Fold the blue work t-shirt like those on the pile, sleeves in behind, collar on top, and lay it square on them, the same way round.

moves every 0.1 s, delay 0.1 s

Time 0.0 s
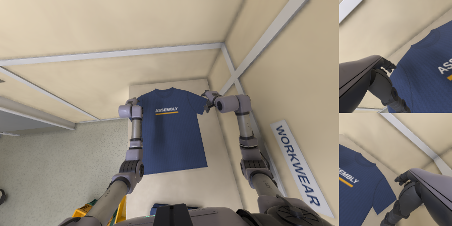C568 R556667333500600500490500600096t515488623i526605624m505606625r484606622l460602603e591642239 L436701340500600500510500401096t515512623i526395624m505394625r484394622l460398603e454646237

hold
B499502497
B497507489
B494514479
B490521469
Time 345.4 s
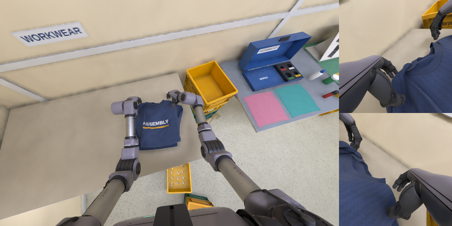C568 R500696352482598496454495589052t515513625i523579625m505579625r486579622l465580610e548642258 L441693339514599496494497400055t515488624i524418625m505418625r486418622l465417610e450646239

Rt501519497i499491499m500495499r500495500l501494500 Lt501486499i499507500m500503500r501506500l501506500
Rt500503500i500499500m500499500r500499500l500499500 Lt500498500i500501500m500501500r500501500l500500499
Rt500510499i500496500m500497500r500499500l500499500 Lt500504500r500498500l500499500
Rt499501501i500503501m500501501r500502500l500502500 L499500500t499508500
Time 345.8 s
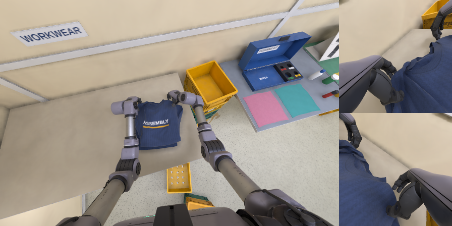C568 R500696352483598496454496589045t516515624i523575625m505576625r487576622l466577610e548642258 L441693339514599496494497400047t515483624i523421625m505420625r486421622l465420609e450646239

Rt499500500i500500501m500499500r500499500l500499500 Lt500502500i500502500m500502500r500501500l500502500
Rt500506500i500499500m500499500r500497500l501496500 Lt500496500i500502500m500501500r500505500l501505500
Rt500516498i499493499m500496499r501494500l501494500 Lt501484498i499507499m500503499r500505500l501505500
Rt499501500i500500499m500499500r500501500l500501500 Lt500498500i500501500m500501500r500501500l500501500
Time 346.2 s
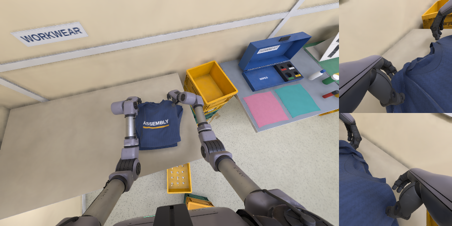C568 R500696352483598496454496589043t515515624i523572625m505575625r487573622l467573610e548642258 L441693339514599496494497400043t515480624i523424625m505422625r487424622l466424610e450646239

Rt500511498i500495499m500497499r500499500l500499500 Lt500490499i500506500m500505500r500502500l500502500
Rt500501500i500501500m500499500r500501500l500501500 Lt501483496i499511498m500508499r500505500l501505500
Rt501514499i500495500m500498500r500496500l501497500 Lt502478494i499513497m500508498r501506500
R499506498t502530493i499488497m500494498r500495500l501495500 Lt501489497i499508499m500506499r501507500l501506500
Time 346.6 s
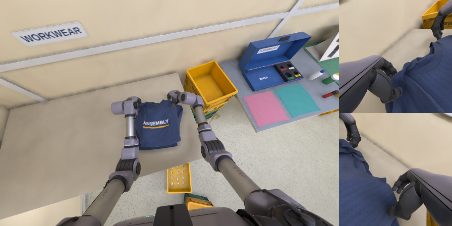C568 R501696352483598496454496589041t515515624i523570625m505572625r487573622l466573610e548642258 L441693339514599496494497400021t516466621i522433624m505428624r487428622l467427610e450646239

Rt504545484i498480494m500489497 Lt500499500i500502500r500505500l501505500
Rt506544482i498481493m500488497r500495500l501495500 Lt499507503i500498501m500500501r500502500l500502500
Rt503520492i499489497m500491499r501494500l501494500 L499500500t499513504i501494502m500497501r500497500l499498500
Rt502506499i499491498r501492500l502493500 Lt499516504i501492502m500496501r500495500l499495500
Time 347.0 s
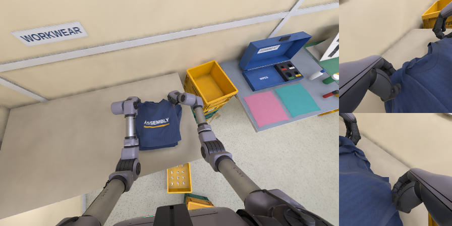C568 R500698352482598496454495589000t516548616i522558622m505562622r488566622l468567610e548642258 L441693339514599496494497400015t516464621i522436624m505432624r487433622l468432610e450646239

R500500499t501500502i499492499m500497501r501493500l501493500 Lt499512502i501493501r500495500
R500500499t500495504i500495500m500498501r501494500l501494500
Rt500492504i500497500r500495500l501496500
Rt500492504r500496500l501496500
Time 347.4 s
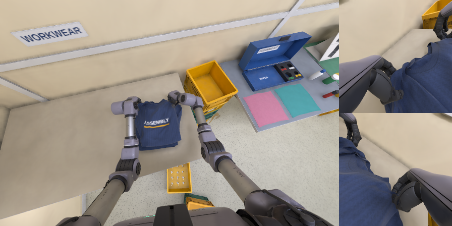C568 R500698352482598497454494589000t516545619i521558624m505560624r488558622l470559610e548642258 L441693339514599496494497400034t515478624i523428625m505428625r487427622l467428610e450646239

Rt500493503i500498500m500499500 Lt500498500i500501500m500501500r500502500l500501500
Rt500491503i500501500m500502501r500502500l500502500 Lt500494500i500502500r500504500l501503500
Rt499487503i501507501m500506501r499509500l499506500 Lt501481495i499509498m500504499r500505500l501505500
Rt499483504i501510501m500508501r499508499l498509500 Lt503469489i499516496m500508498r500504500
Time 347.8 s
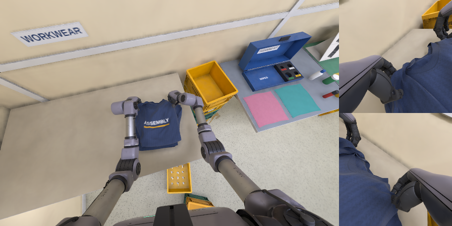C568 R500697352482598497454494589002t516542621i521558625m505560625r488556622l470557610e548642258 L441693339514599496494497400030t515474624i523429625m505429625r487430622l467429610e450646239

R500503497t499483504r499509500 Lm500508498r500504500l501504500
Rt500482503m500504500r499506500l499507500 Lt501493498i500505499m500505499r500504500l501504500
Rt500483503i500502500 Lt500504503i500501501m500501501r500504500l501504500
Rt502487502r500502500 Lt500507504i500500501r500504500l501504500
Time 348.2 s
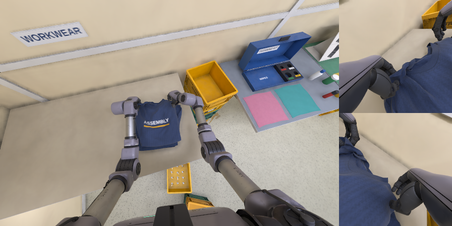C568 R501697352482598497454494589027t513526624i522568626m505568625r487567622l468568610e548642258 L441693339514599496494497400001t516454618i522439623m505437623r488436622l468436610e450646239

Rt502497501i500498500m500498500r500499500l500499500 Lt499508504
Rt502509499i500496499m500499500r500495500l501496500 Lt499508503i500498501m500499501r500501500l500500499
R499502498t503521495i499491498m500496499r501494500l501495500 Lt499510503i500496501m500497501r500497500l499496500
Rt504531490i499487496m500494498 L499500499t499512502i500495501m500497501r499494500l499494500
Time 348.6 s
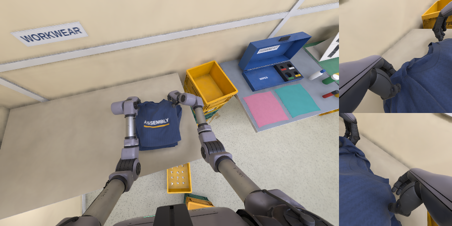C568 R501698352482598497454495589025t514526624i522565625m505567625r488565622l468566610e548642258 L441693339514599496494497400011t516463622i522438624m505436625r488438622l469438609e450646239

Rt503524492m500494498l501497500 Li500496501
Rt501507498i500496499m500497499r500498500l501497500
Rt501501500m500499500r500497500 Lt500499500i500501500m500502500r500502500l500502500
Rt501498502i500497500m500500501r500497500l501497500 Lt501492499i500504499r501506500l501505500
